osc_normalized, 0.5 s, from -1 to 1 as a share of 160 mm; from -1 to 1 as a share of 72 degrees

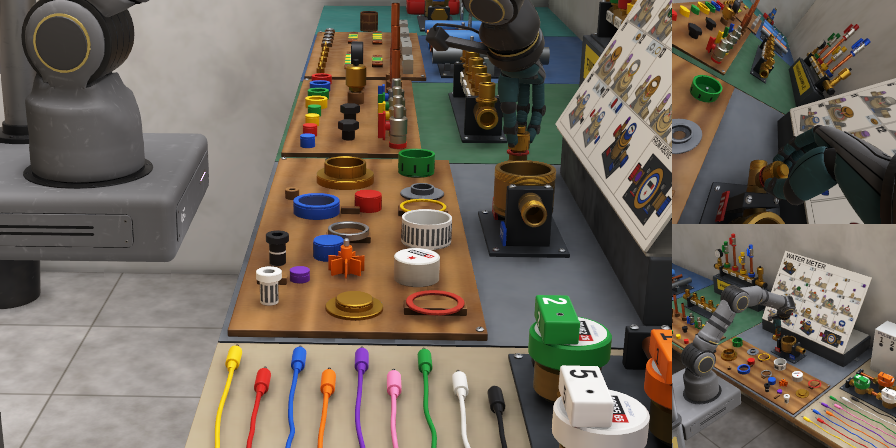R 572 65 925, 0 0 -100, 53 84 0, 17, tips 14 24 104, 20 54 105, 5 54 105. Base. Camera 389 -1261 1264, -3 95 -32, 100 3 0

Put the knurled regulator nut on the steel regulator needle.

[-0.005, 0.000, 0.013, -0.004, 0.006, -0.648, 0.94, -0.001, -0.006, 0.001, -0.001, 0.005, -0.002, 0.003, 0.000, -0.002, 0.000, 0.000, 0.000]
